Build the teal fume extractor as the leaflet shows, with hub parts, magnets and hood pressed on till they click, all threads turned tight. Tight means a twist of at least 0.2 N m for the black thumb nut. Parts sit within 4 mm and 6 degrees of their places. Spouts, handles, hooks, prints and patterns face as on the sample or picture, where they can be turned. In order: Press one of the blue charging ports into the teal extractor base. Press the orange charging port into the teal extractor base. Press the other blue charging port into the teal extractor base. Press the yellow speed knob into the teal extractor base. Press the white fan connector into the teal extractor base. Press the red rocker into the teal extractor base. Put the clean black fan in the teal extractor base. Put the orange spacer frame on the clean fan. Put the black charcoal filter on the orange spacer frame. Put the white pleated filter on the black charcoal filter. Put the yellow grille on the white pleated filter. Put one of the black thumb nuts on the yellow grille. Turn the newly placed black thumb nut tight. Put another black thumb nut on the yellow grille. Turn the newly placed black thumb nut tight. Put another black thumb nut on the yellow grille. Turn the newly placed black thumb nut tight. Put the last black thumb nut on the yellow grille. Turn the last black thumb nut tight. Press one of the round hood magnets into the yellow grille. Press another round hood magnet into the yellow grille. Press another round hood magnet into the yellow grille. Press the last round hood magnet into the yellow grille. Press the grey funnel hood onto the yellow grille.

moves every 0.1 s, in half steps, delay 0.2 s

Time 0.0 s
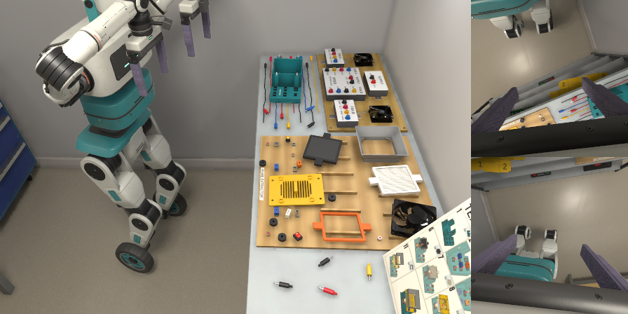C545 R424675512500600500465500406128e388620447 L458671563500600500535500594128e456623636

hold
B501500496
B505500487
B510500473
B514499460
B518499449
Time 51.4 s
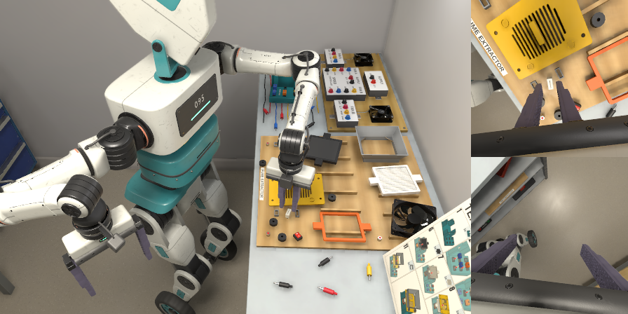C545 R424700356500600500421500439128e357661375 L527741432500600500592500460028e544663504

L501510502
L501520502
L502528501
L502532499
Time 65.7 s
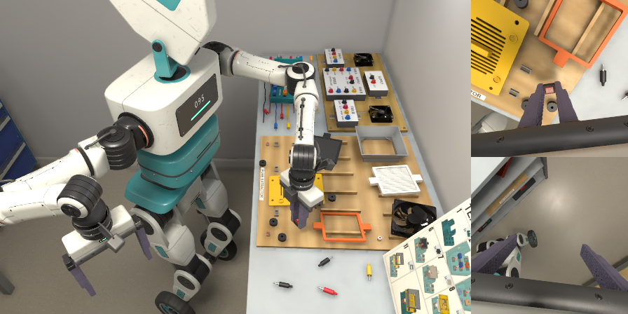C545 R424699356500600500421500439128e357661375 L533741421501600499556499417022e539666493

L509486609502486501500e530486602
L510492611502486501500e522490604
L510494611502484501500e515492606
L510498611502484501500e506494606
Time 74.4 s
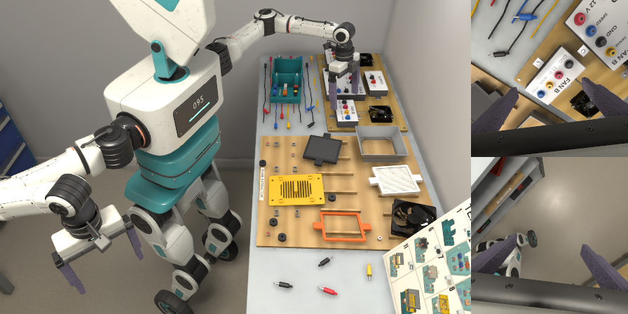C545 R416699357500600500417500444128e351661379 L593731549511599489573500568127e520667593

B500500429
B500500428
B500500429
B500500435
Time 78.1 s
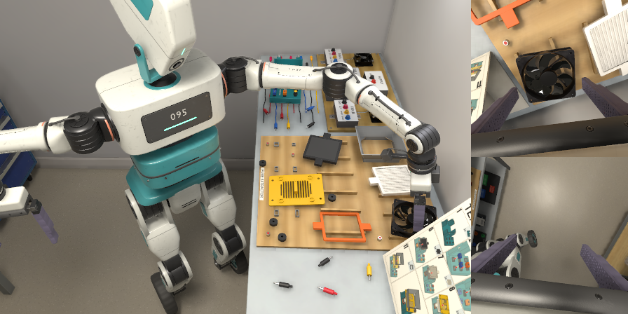C545 R360699378500600500401500486128e312661427 L619735419520598494532500595127e565664487

L499538498
L499526498
L500514500
hold
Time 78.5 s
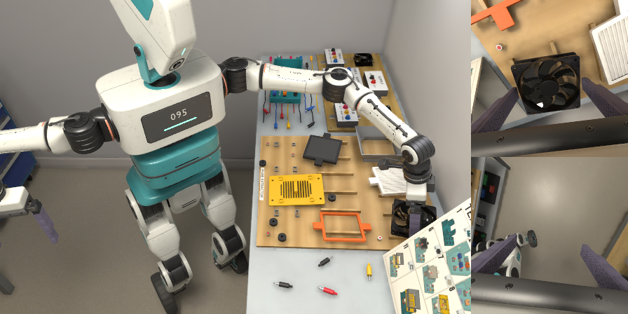C545 R360699378500600500401500486128e312661427 L618744419520598494532500595127e565668486

hold
L500500500500500500460
L500500500500498500460
L500500500500498500460
L500500500500500500500
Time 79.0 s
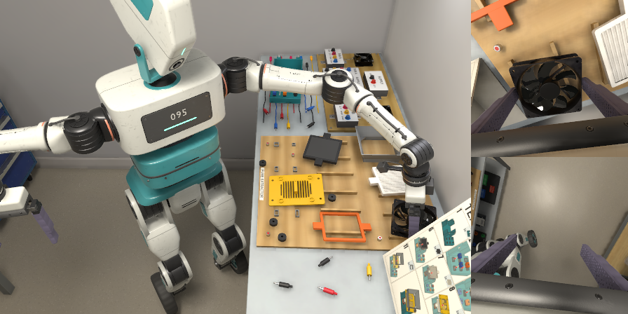C545 R360699378500600500401500486128e312661427 L618746419520598493532500595127e565669486

L500500500500502500460
L500500500500500500490
L500500500500500500490
L500500500500500500490
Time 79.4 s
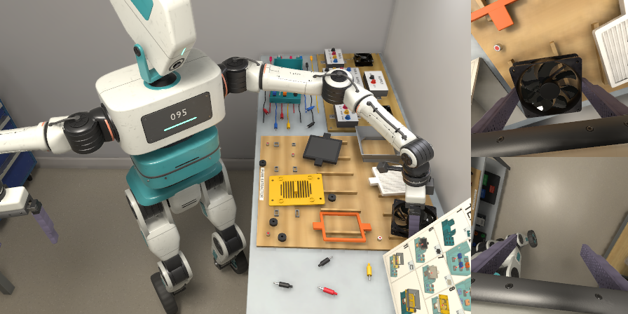C545 R360699378500600500401500486128e312661427 L618746419520598493532500595119e565669486

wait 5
L498488501
L498474507500502500500e505484511
L495462528500510500500e508474543
L493460556500520500500
L487468580500528500500
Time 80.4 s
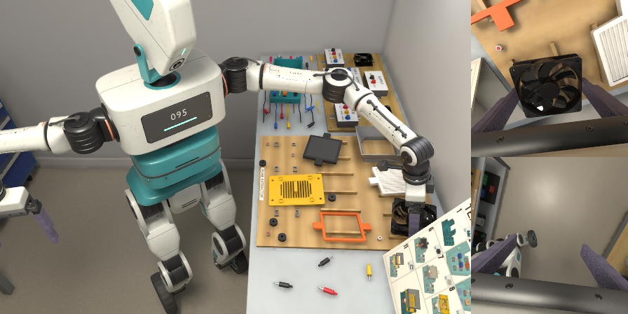C545 R360699378500600500401500486128e312661427 L618743419520598494532500595119e566668487

L484476594501534502500
L484482600501536502500
L483484602501536502500
L483484602501536502500
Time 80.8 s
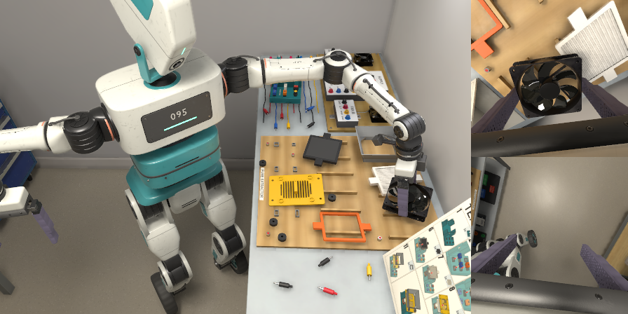C545 R360699378500600500401500486128e312661427 L616736435519598490550500586119e568665508

L483484602501536502500
L484484600500536500500
L484484600500536500500
L483484602501536502500
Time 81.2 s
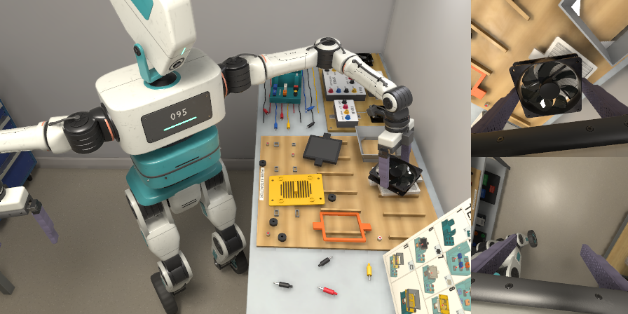C545 R360699378500600500401500486128e312661427 L612733458514598485572500569119e564666532

L482484600502536501500
L484488594502532499500e456516560
L487494580500528500500e461520548
L490504553500520500500
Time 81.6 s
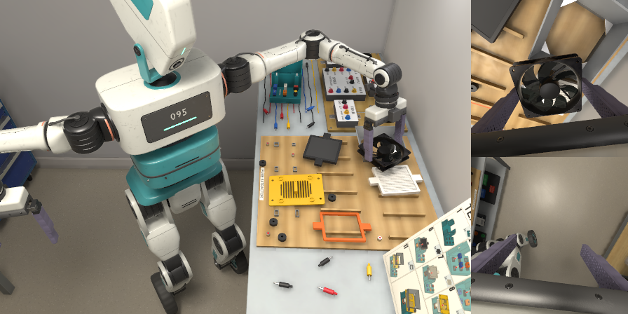C545 R360699378500600500401500486128e312661427 L608729480510598481588500547119e554668551

L495514526502510499500
L498512509
hold
hold
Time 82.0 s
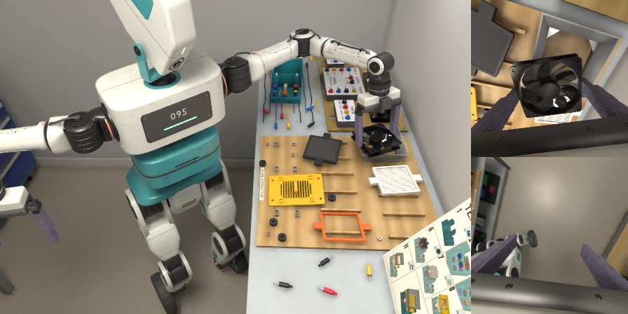C545 R360699378500600500401500486128e312661427 L606730492507598480594500533119e548671558

B500500501
B500500509
B500500523
R502500499 L501500502 B500500538
L501500504498500501500 B500500552
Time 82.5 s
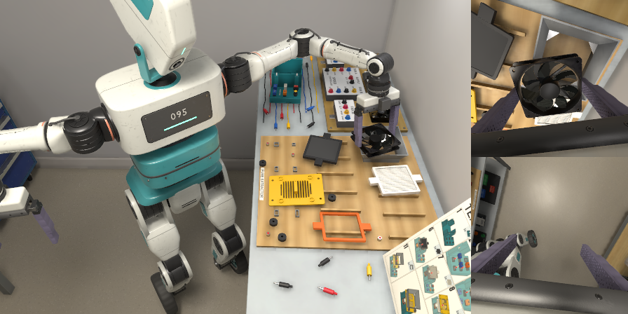C545 R361699377500600500401500486128e312661426 L606730494507598481594500534119e547671559

R502500499 B500500562
L499500502 B500500568
B500500569
B500500567
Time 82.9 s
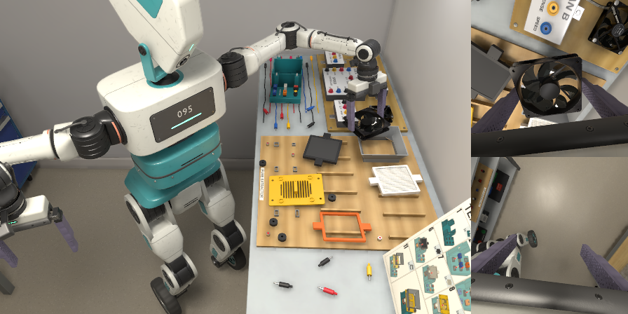C545 R378699368500600500404500471128e322661409 L603731520510598481588500547119e535671576

L500498500 B500500561
B500500550
B500500537
L501498498 B500500522
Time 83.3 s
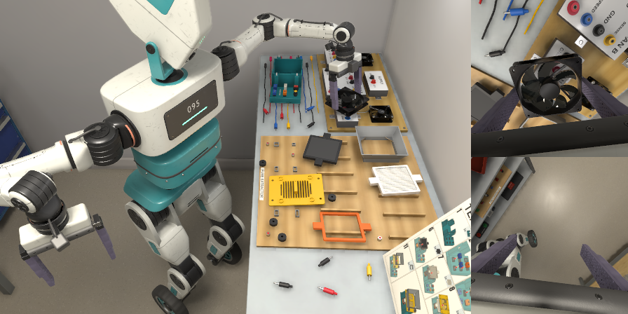C545 R403699359500600500412500452128e340661388 L592731554514598484577500564119e514671595

R498500499
L501500496
R498500501
hold
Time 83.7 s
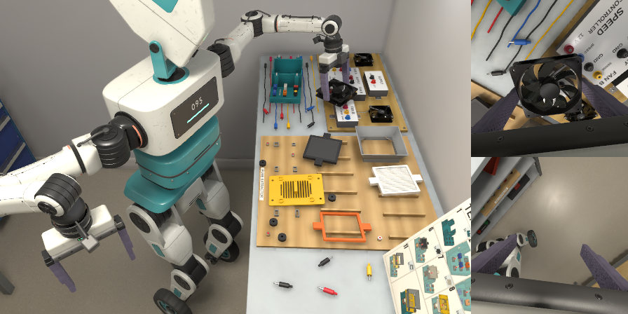C545 R413699358500600500416500446128e348661381 L587731566515598485572500570119e506671601

hold
hold
L492496510500504500500
L482494526500510500500
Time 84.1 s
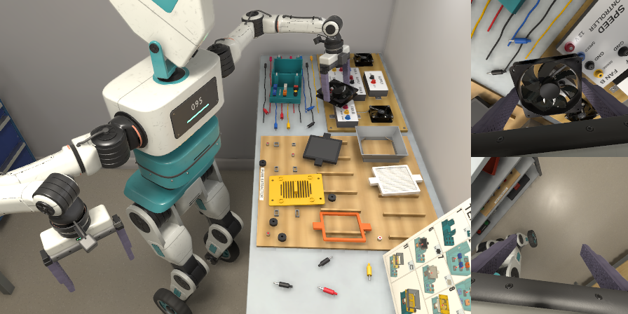C545 R413699358500600500416500446128e348661382 L587731565515598485572500570119e507671600

L466490549500520500500
L453486569500530500500
L442484584500536500500
L438482590500538500500e447516512
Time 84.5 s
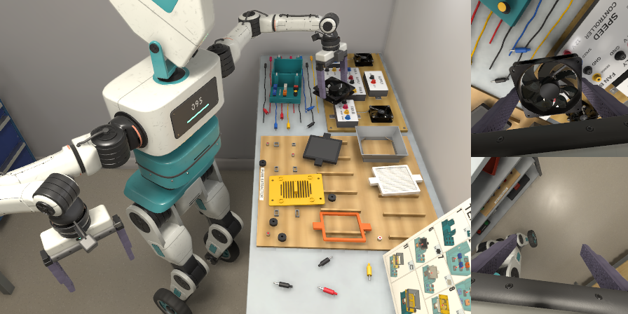C545 R413699358500600500416500446128e348661382 L583729570513598484577500563119e502672602

L436484592501538502500
L436486592502538501500
L434490593502538499500
L435496595500540500500
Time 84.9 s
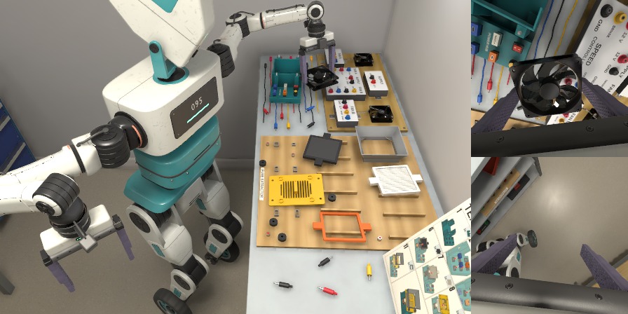C545 R413699358500600500416500446128e348661382 L570726590508598480592500539119e491675605

L437498594501540502500e470474504
L438500592502538501500e476462504
L441500587502536499500e478470502
L447502579502534499500
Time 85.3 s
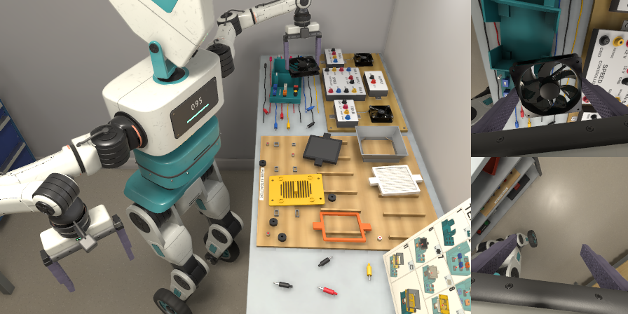C545 R413699358500600500416500446128e348661382 L556725610502598478599500511119e483672606

L465510553502524499500
L482518526502512499500
L494514510
hold
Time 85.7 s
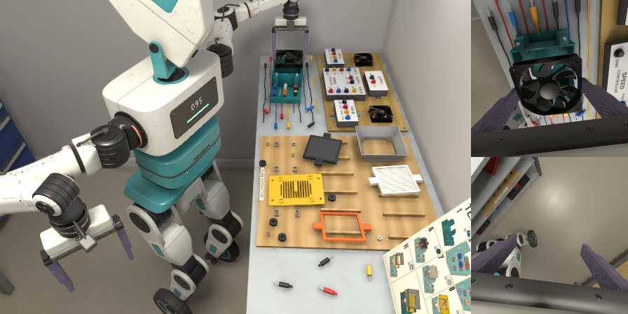C545 R413699358500600500416500446128e348661382 L545726626497598479599500487119e480668607

hold
hold
hold
L499510498495500505500
L499520498492502510500
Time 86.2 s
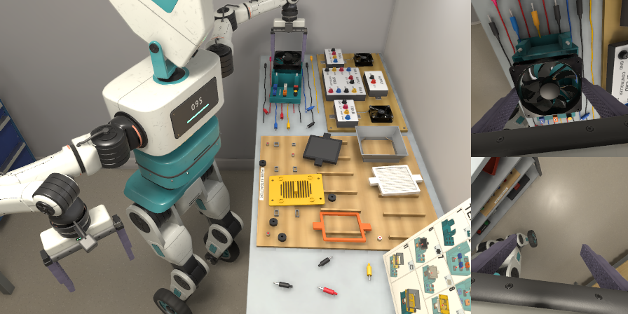C545 R413699358500600500416500446128e348661382 L544728628497598480599500486119e480668607

L501518498494502508500
L502510499
L501504502
L503504503
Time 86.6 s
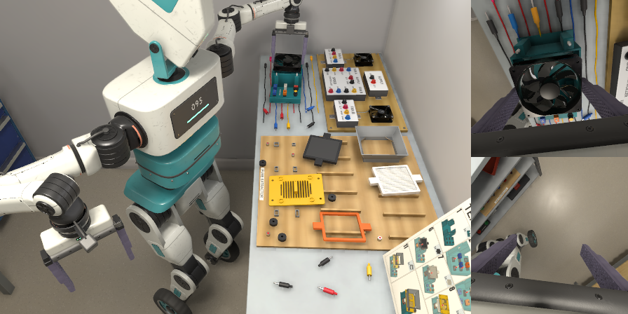C545 R413699358500600500416500446128e348661382 L544731627492597476599504485119e484669606

L503508503503500495500
L502512499506500492500
L499516498504500493500
L499522498
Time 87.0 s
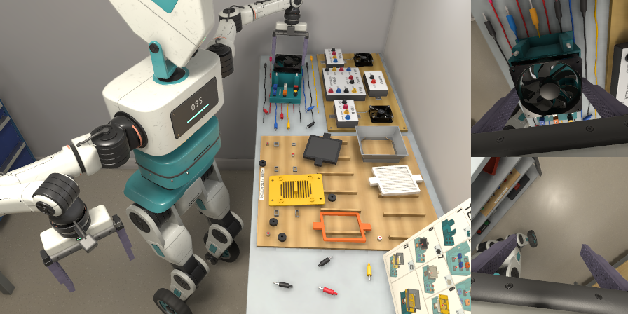C545 R413699358500600500416500446128e348661382 L544732628493597477599503485119e484669606

L500534500
L498542501502500499500
L499542498
L498538499
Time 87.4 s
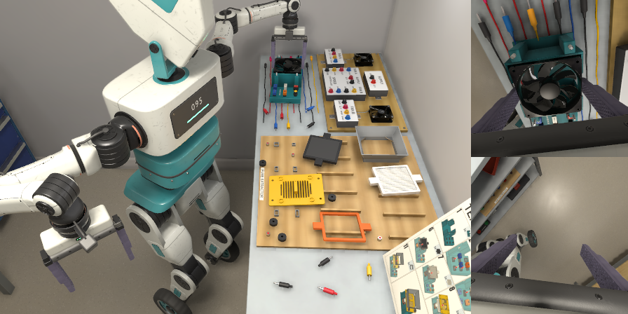C545 R413699358500600500416500446128e348661382 L544738628496598478599501485119e481671606

L500528500
L500518500
hold
hold
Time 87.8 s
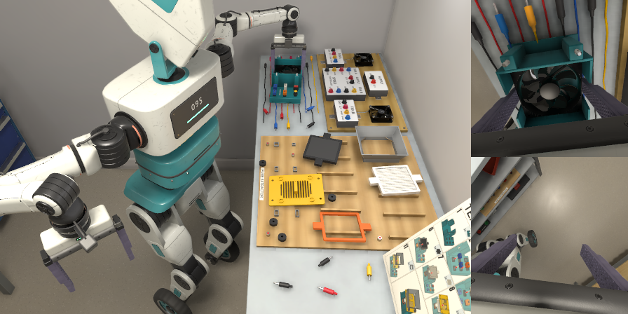C545 R413699358500600500416500446128e348661382 L544746627497598479599500485119e480674606

hold
L500504500500500500510
hold
hold
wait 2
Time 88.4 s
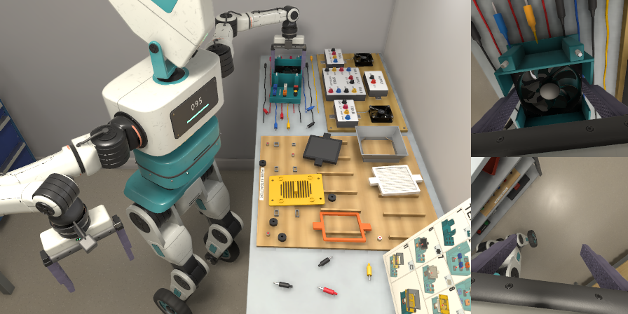C545 R412700358500600500416500446128e348661382 L544746627497598479599500485119e480674606

hold
hold
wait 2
L501486502
L500468500
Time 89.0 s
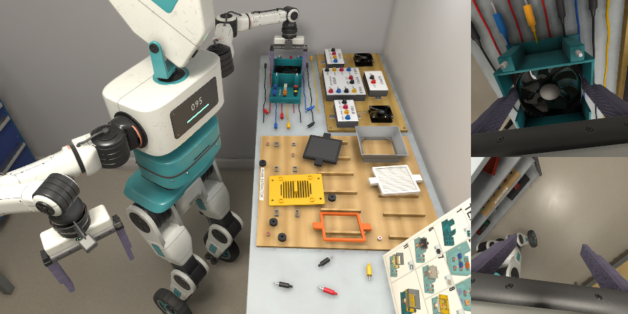C545 R413699358500600500416500446128e348661382 L544747627497598479599500485128e480674606

L499440498
L497420490
L498418463502508499500
L500430434501514498460
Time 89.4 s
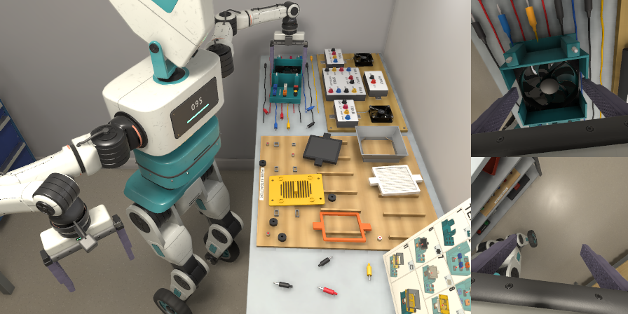C545 R413699358500600500416500446128e348661382 L544740627497598479599500485128e480672606

L501458406501518498460
L499484392501522498460
L500496388501524498500
L500498386499522496460
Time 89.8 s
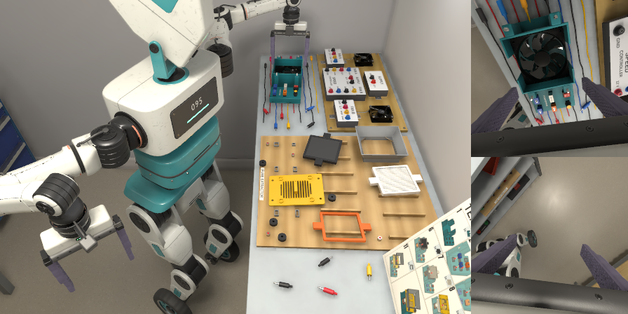C545 R413699358500600500416500446128e348661382 L544725614497598481597499476128e474668607

L500502386499522496460
L502504385499524496460
L502506385499524496460
L502506385499522496467
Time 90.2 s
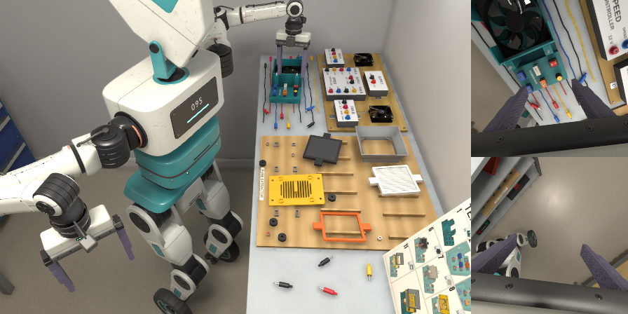C545 R413699358500600500416500446128e348661382 L544725590497599484592497460088e472668606

L502506385499522496500
L502506385499524496500e551508498
L502506385497524497500
L502506387497524497500
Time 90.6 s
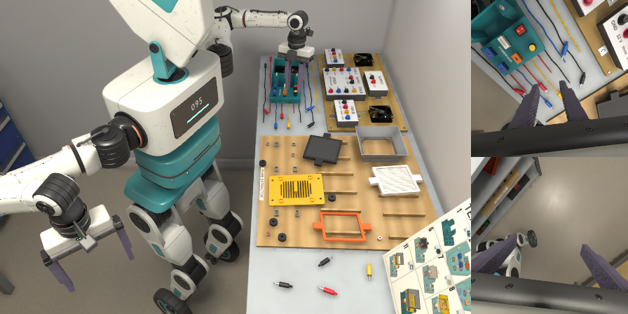C545 R413699358500600500416500446128e348661382 L544726565497599486583495445040e479667607

L500506388499522496500
L500506386499522496500
L502506385499524496500
L502506387498524494500
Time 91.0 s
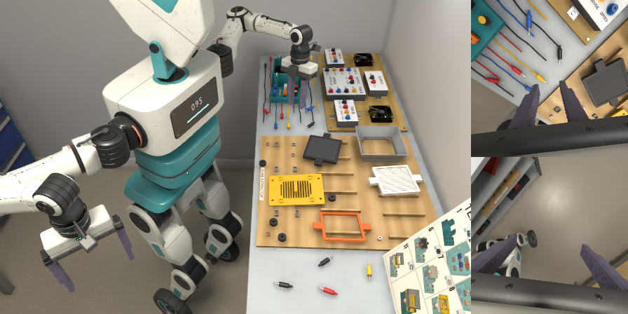C545 R413699358500600500416500446128e348661382 L544727540497599486572492431040e495667604

L502504387496522495500
L500504388497522497500
L500506386497522497500
Re500502500 L502506385498522494500e592498412
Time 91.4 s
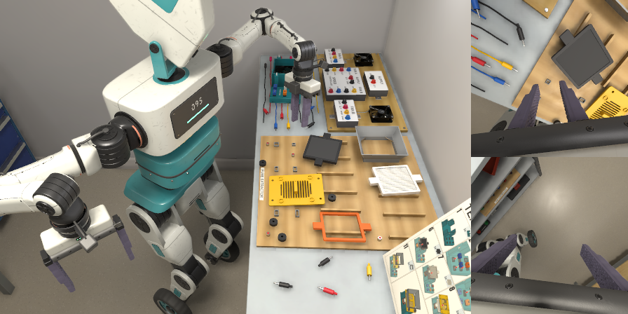C545 R413699358500600500416500446128e348661382 L544729515498599486558490419040e518667594

L500504388498524494500
L502504387496524495500
L500506386497524497500
L500506386496522495500
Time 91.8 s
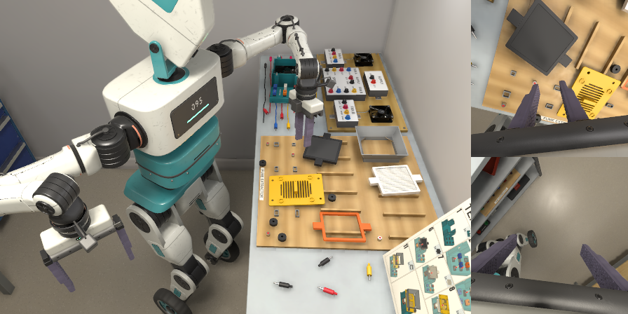C545 R413699358500600500416500446128e348661382 L545730490499599486543488410040e539667575

L500506386496522495500e541500393
L502504385495524495500e531498394
L502504387495524497500e521500395
L502504387497524497500e512502395
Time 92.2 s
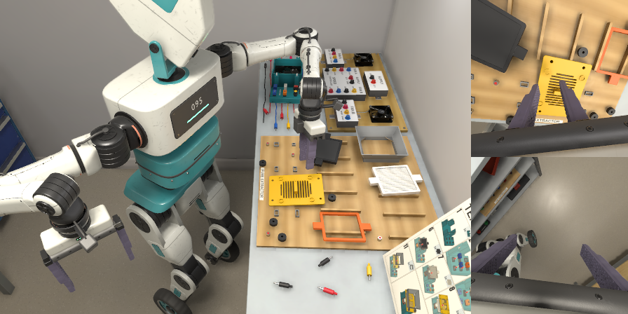C545 R413699358500600500416500446128e348661382 L544731466499599485526486405040e551667550

L500504386496522495500e504502395
L500506388495522495500e497502397
L502508394495522495500
L503510406495520495500
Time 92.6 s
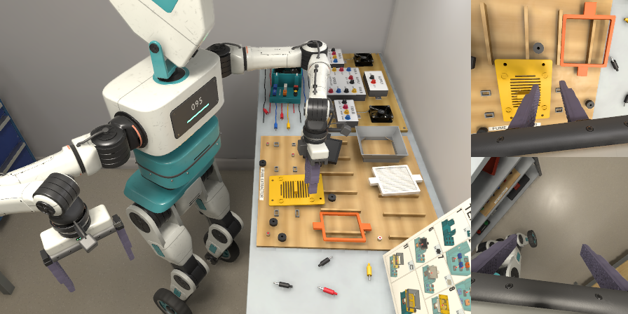C545 R413699358500600500416500446128e348661382 L544732441498599484508484402040e554668526

L501514437495514497500
L502518468498506499500
L503512489
hold
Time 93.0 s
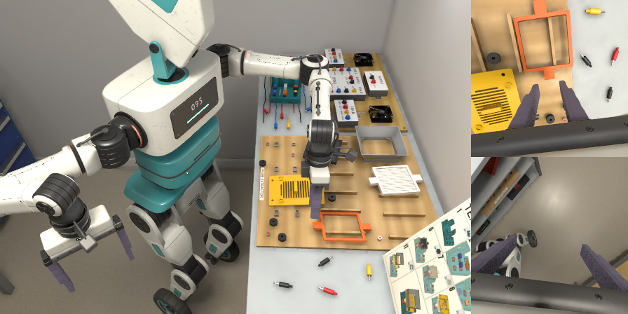C545 R413700358500600500416500446128e348661382 L544735421498598481494481402040e551669509

L502500499
hold
L500502500
L502514499
L502530499
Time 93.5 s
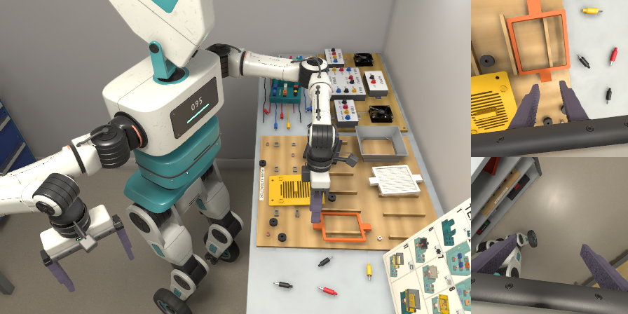C545 R413699358500600500416500446128e348661382 L544736419498598481493481402040e551670507

L501542498
L499546498
L502538499
L500528500
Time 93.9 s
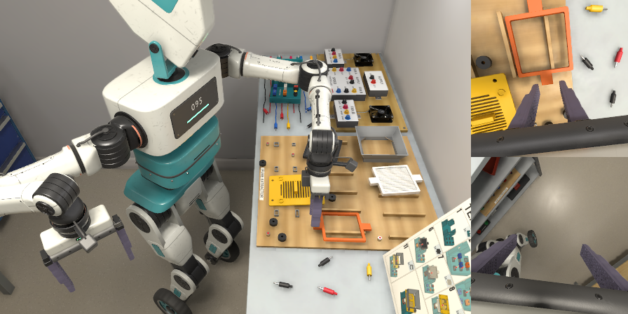C545 R413699358500600500416500446128e348661382 L545742419498598481493481402040e551673507

L500514500
hold
hold
L500498500500500500478
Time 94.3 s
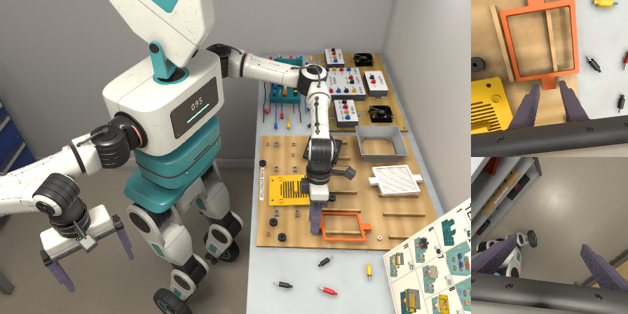C545 R413699358500600500416500446128e348661382 L545748419498598481493481402040e550676507

hold
hold
L500500500
hold
hold
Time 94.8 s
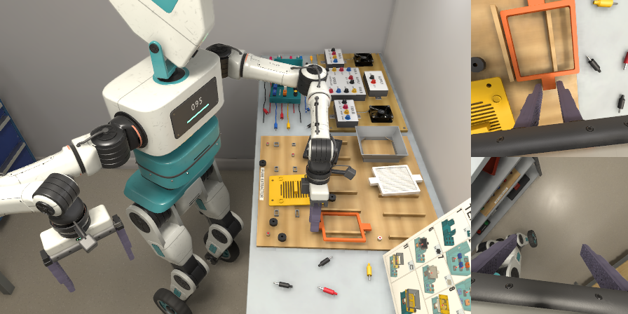C545 R413699358500600500416500446128e348661382 L545748419498598481493481402025e550676507

hold
L500500500500500500491
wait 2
L500488500
L501472502
L503446510500496500500e506470513
L503430526502490499500e509460525
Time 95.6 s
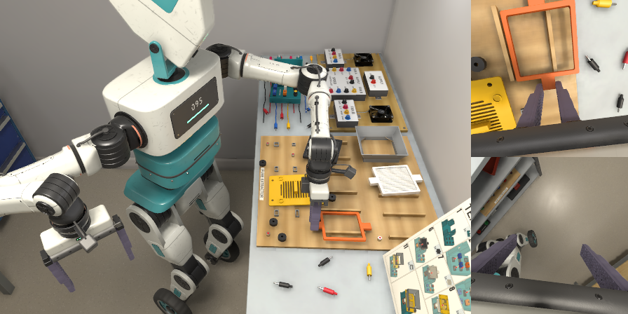C545 R413699358500600500416500446128e348661382 L545746419498598481493481402025e550676507

L506442559502476499500e514464552
L510468590502462501500
L513484606502456501500
L514492610504454501500
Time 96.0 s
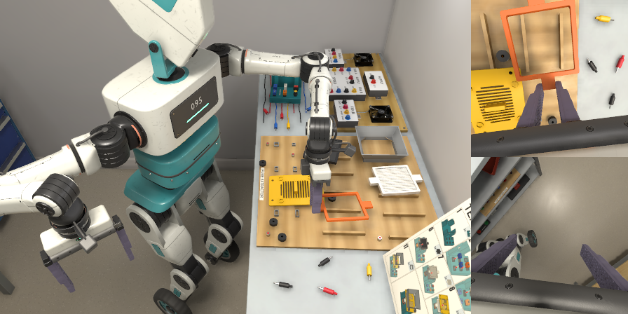C545 R412700358500600500416500446128e348661382 L546734428502598481507481402025e552669513

L512496611505452503500
L512496611505452503500
L512496611505454503500e484490594
L512496611505454503500e479490591
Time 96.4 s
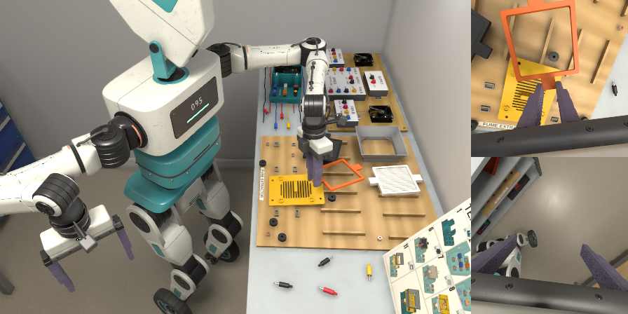C545 R413699358500600500416500446128e348661382 L549732452506599484540483410025e554668535

L510496611505452503500e472496595
L512496611502452501500e463498593
L512496613503454503500e455498593
L510496611503454503500
